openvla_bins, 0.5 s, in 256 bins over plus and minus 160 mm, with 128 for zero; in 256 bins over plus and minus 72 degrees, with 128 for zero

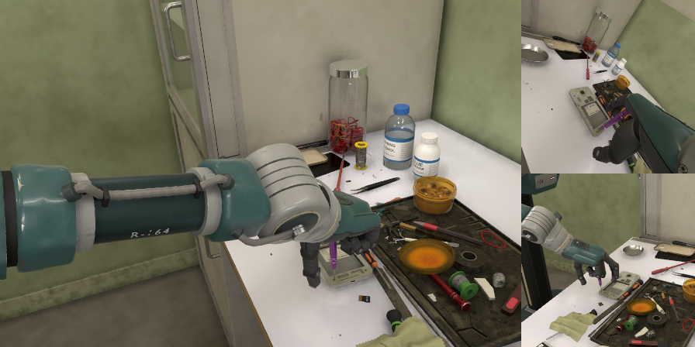R 96 112 590, 11 79 61, 64 -53 56, 72, tips 15 5 124, 24 92 126, 6 91 125, -10 40 66, -22 39 59. Camera 447, -8 -87 -49

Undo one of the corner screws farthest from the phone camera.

128 128 128 128 128 128 80 128 142 128 128 111 128 128 113 128 128 128 128 128 128 128
